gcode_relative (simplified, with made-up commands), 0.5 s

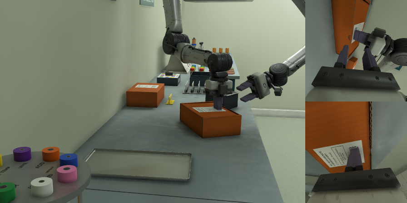R 355 98 87, 0 0 -100, -63 78 0, 0. L 285 183 130, 59 -70 -40, 26 -31 92, 40. Base. Camera 1733 415 432, -89 -39 -23, -40 92 0

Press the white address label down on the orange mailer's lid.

T1 G91 G1 X17.4 Y-21.8 Z13.5 A0.0 B0.0 C0.0 S0.3
